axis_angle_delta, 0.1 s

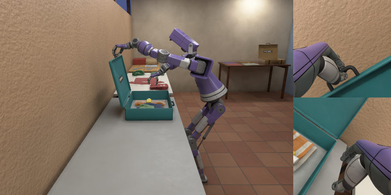R 450 -326 178, 17 0 -98, 98 0 17, 62, tips 15 8 124, 21 85 125, 4 86 125, -13 87 121. L 791 -2 525, 57 0 -82, -82 0 -57, 0, tips 15 -39 123, 21 -52 124, 4 -54 123, -13 -54 122. Base. Camera 454 1949 683, 3 -96 -28, -100 -2 -2

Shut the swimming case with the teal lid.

right position: 0.0 0.0 0.0; gripper: 6.3; thumb: 0.0 0.0 0.0; index: 0.0 0.0 0.0; middle: 0.0 0.0 0.0
left position: -1.0 0.0 0.4; rotation: -0.30 -0.95 0.00 0.7; thumb: 0.2 -1.4 -0.5; index: 0.0 0.5 -0.2; middle: 0.0 0.1 0.0; ring: 0.0 0.3 -0.1
base: 0.0 0.0 0.0
